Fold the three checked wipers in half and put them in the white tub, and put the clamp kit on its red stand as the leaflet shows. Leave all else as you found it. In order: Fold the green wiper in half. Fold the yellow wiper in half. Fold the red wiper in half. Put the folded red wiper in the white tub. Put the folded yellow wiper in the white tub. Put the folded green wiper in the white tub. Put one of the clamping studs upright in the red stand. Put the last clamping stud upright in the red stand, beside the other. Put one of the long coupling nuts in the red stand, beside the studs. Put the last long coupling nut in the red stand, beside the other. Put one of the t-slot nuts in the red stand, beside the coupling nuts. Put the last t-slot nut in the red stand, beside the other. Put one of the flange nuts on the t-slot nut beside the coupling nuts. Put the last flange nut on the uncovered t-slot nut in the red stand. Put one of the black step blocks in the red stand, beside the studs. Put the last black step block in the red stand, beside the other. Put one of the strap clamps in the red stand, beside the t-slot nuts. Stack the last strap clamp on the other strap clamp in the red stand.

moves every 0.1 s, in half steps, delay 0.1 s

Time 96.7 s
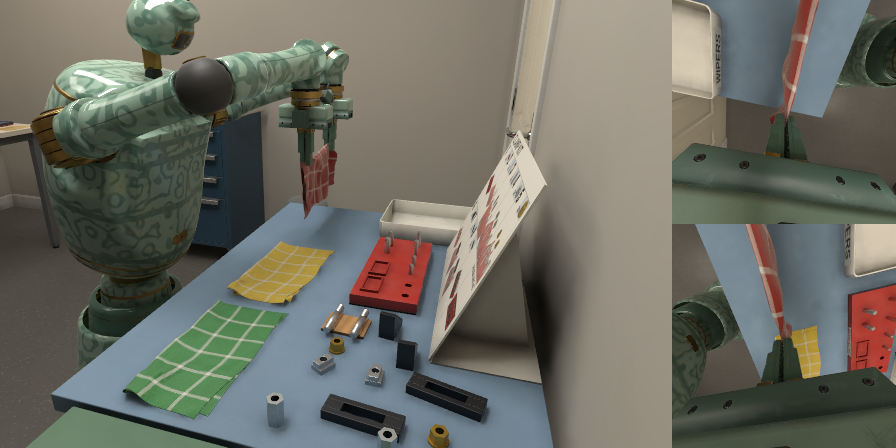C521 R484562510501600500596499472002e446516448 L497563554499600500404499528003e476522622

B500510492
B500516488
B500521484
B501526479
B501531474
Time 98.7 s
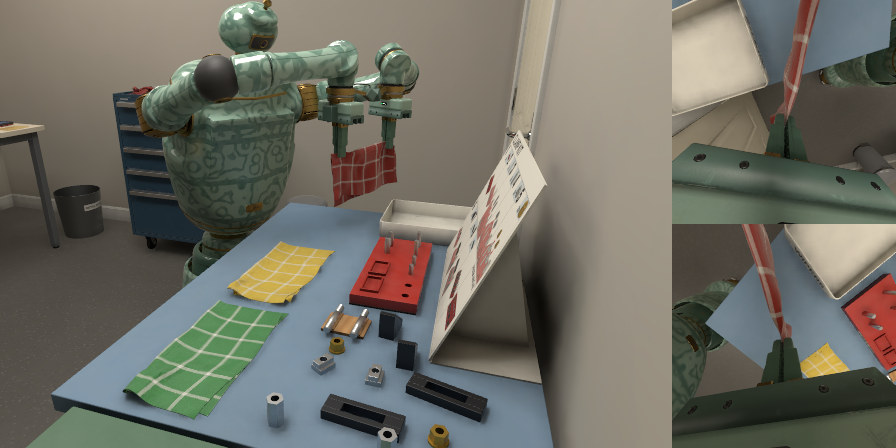C521 R504562533500600499568499427002e440516497 L538563564499600500432499574003e552522633

B503563450
B503559452
B503556454
B502554457
B502550460
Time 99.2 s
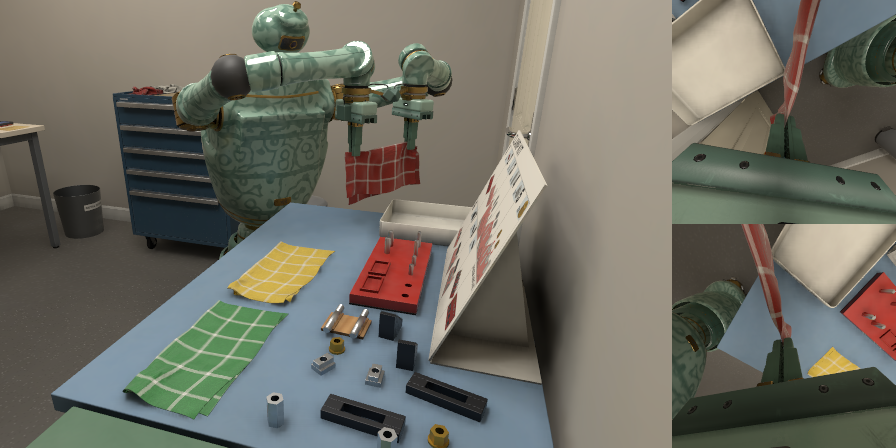C521 R513562537500600499554499416002e444516514 L552563561499600501447499585003e578522627

B502547463
B502542466
B501538469
B501533474
B501528478
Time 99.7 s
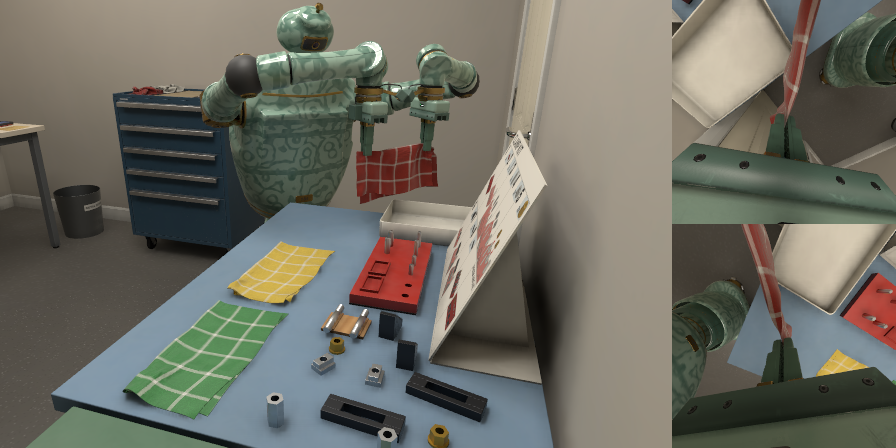C521 R521562539500600499543499410002e449516526 L562563559500600501458499591003e597522620

B500522483
B500517486
B500511491
hold
hold
